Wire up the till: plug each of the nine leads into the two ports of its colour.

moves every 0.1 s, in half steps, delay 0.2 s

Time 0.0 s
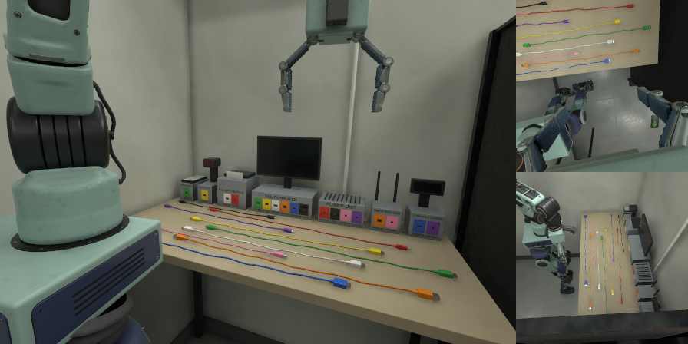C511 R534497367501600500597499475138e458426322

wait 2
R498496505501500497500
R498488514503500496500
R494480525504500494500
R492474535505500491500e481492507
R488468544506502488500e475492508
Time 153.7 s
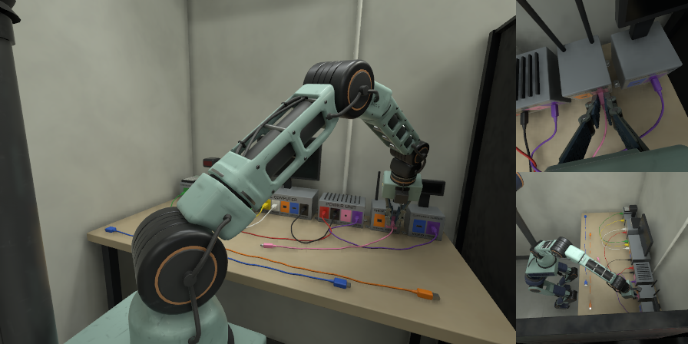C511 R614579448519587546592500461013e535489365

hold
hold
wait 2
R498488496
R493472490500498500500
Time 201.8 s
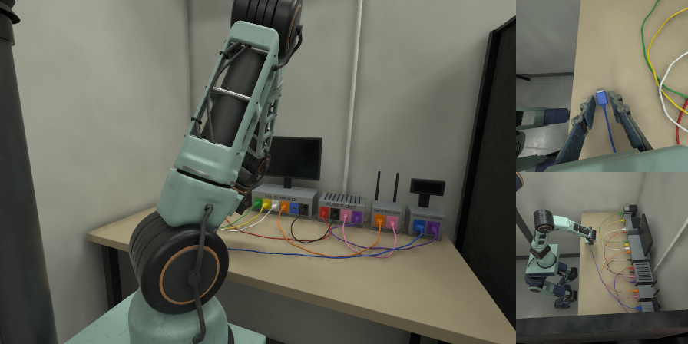C511 R465587425451587507515500599032e505465357

R502502499500500500468
hold
hold
hold
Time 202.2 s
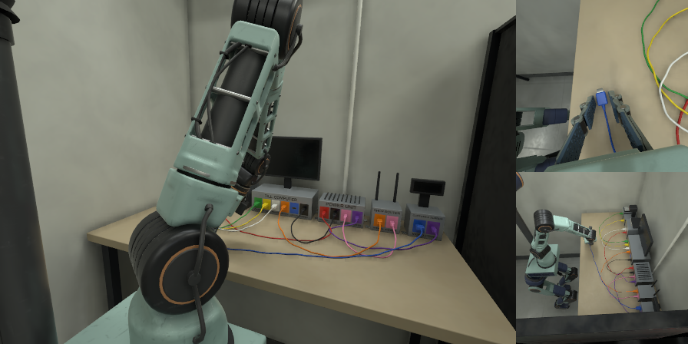C511 R465587425451587508515500599030e505465357

hold
hold
hold
hold
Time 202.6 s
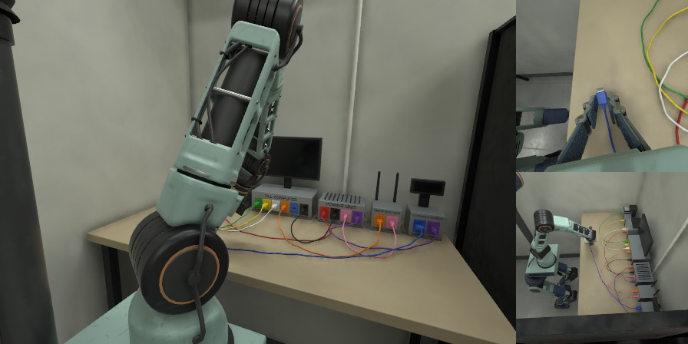C511 R465587425451587508515500599021e505465357

R499488498
R500472500500502500500
R508448507500510500500
R518434514500520500500
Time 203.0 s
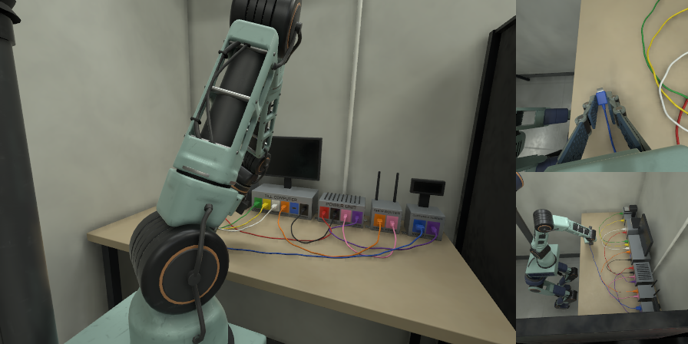C511 R465586425451587508516500599021e504465356

R541442529500532500500
R561464544500542500500
R570480548499546503500
R567488546501548502500
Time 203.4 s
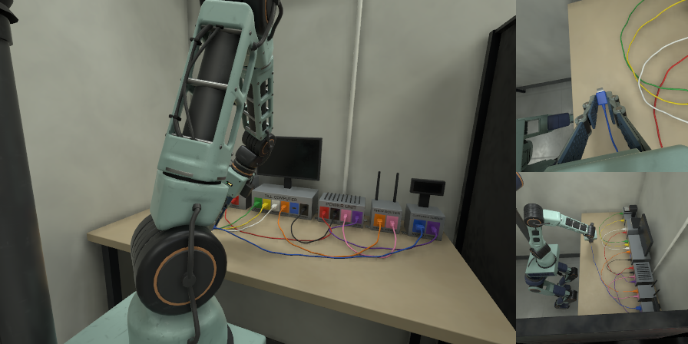C511 R472574430454587517534500594021e496460348

R564492545502550499500
R562494541501552497500
R559494538499552498500
R559496538500552500500
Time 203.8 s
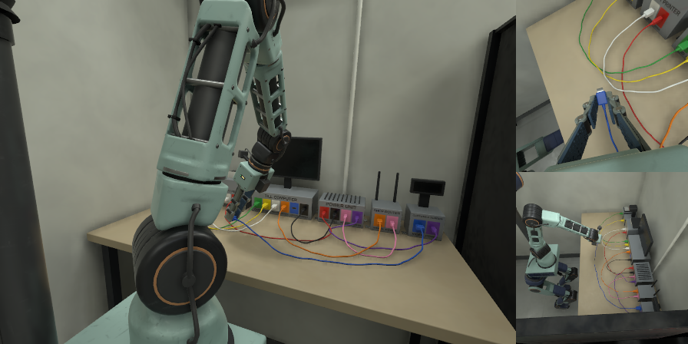C511 R486571439462586532565500576021e496460347

R559498538502550499500
R558498537502550499500
R556498537499552498500
R556500537499552498500
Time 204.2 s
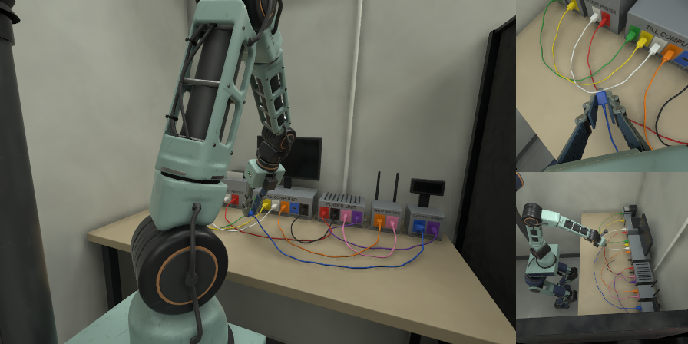C511 R499571448476586544589501546021e494460347

R559500538502550499500
R561500539502550499500
R565500542499550498500
R567502546499550498500
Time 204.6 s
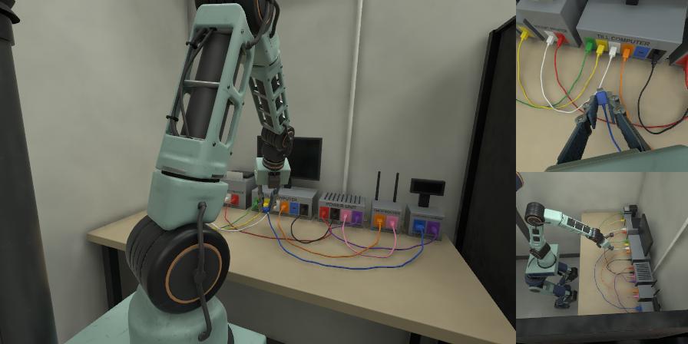C511 R511570456495586550599500510021e494461350

R568512549500548500500
R565524551502544499500
R552536548502532499500
R536538542501520497500
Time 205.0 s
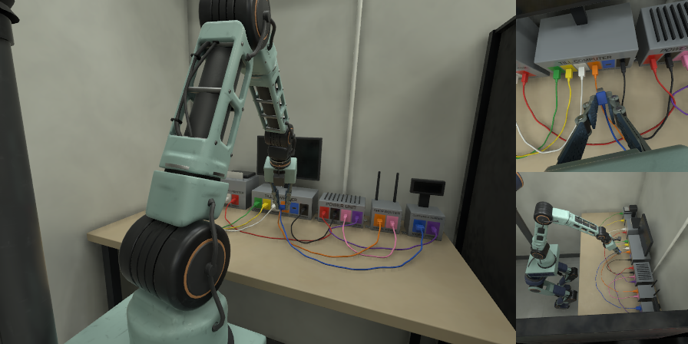C511 R526572466512587548597501474021e493463360

R522526532
R511512523500504500500
R506502513
R502502504
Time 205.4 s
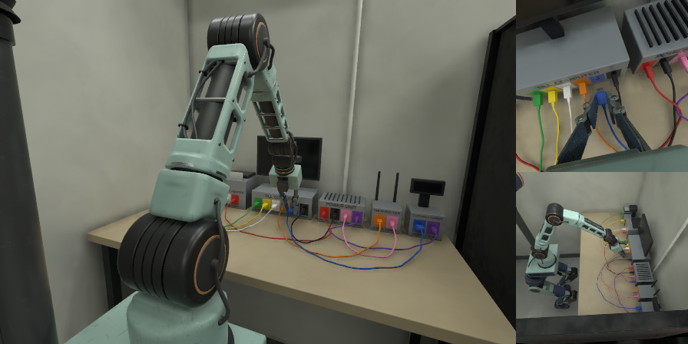C511 R533579474519587546593500462021e493469373

hold
hold
R502500504
R505500511
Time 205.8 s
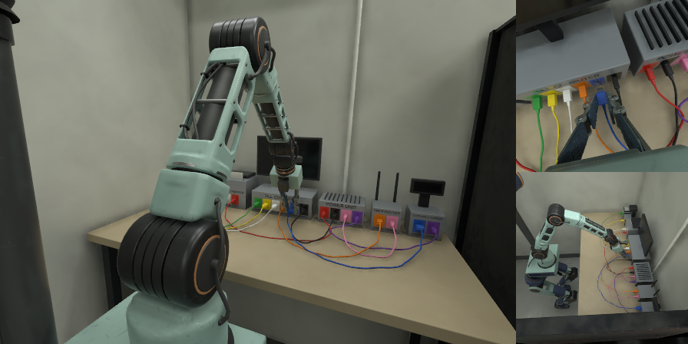C511 R533579475519587546592500462021e494470374

R507500519
R509500522
R508500521502500499500
R506500517
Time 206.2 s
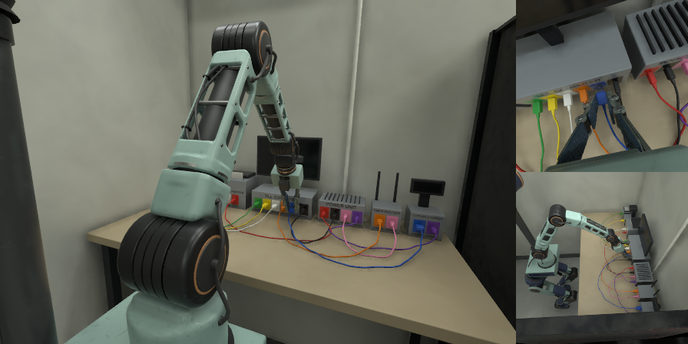C511 R535579478519587546592500462021e495471376

R507498519
R509498522504500498500
R511496528507500497500
R513496531
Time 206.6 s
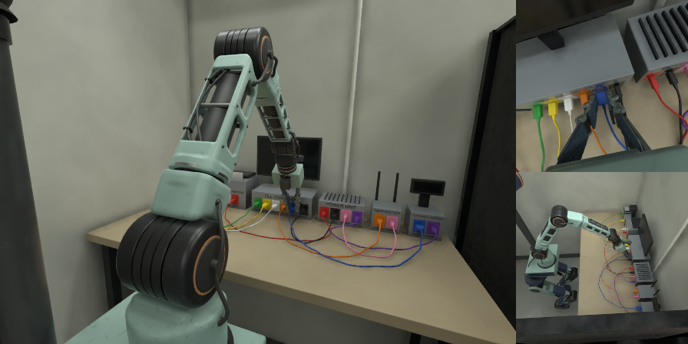C511 R535579480519587545592500462021e495473378

hold
R511494523
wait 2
R507496514
R503498505505500497500
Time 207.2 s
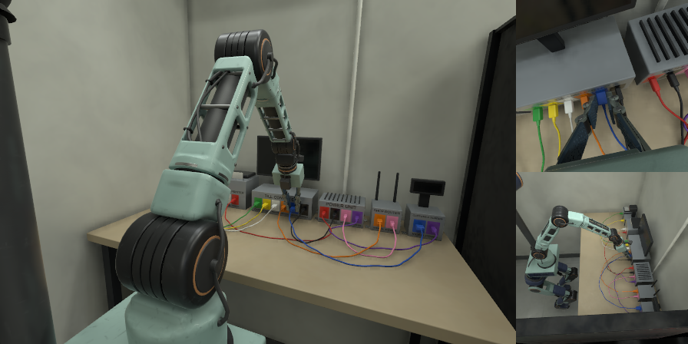C511 R536579481519587545592500461021e496474379

R500498500504500498500
R499498498500500500500
R500498496
hold
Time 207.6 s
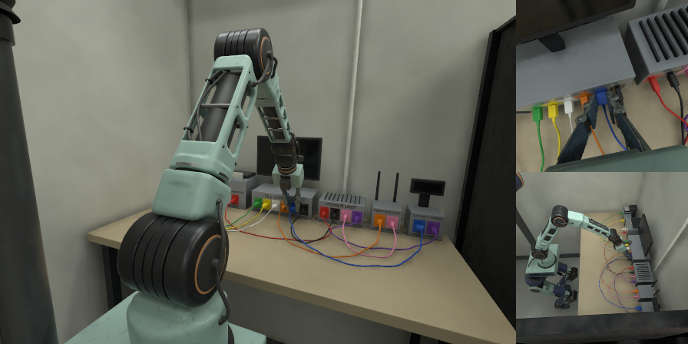C511 R536579481520587546592500461021e495473378

hold
R499498498500500500510
R500498500500500500508
hold
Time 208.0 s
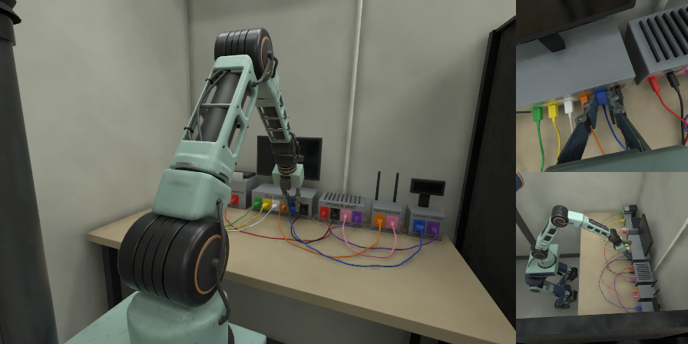C511 R536579481519587546592500462021e495473378

hold
hold
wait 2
R498482492
R495462485
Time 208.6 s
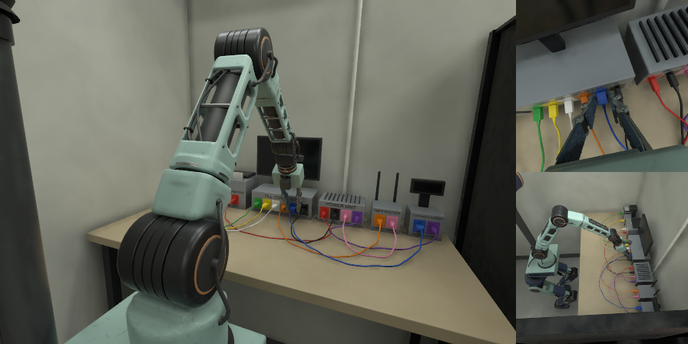C511 R536579481519587546592500462029e495473378

R491450482
R492456484
R496474491
hold
